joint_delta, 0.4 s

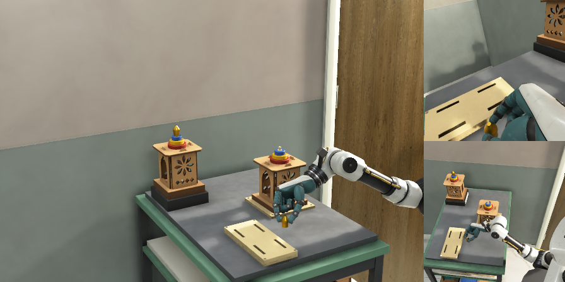R joints 12 12 112 26 -66 47, 552 -200 69, 30 65 -70, 91 -42 0, 7, tips 15 32 124, 15 63 125, 7 44 64, -9 41 57, -21 41 52. Torso joints 323. Base. Camera 900 1167 748, -10 -95 -31, -99 12 -2

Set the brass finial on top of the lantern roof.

R575624569661389535493t501512496i502489497m500501499r499503498l500501499 B500500500
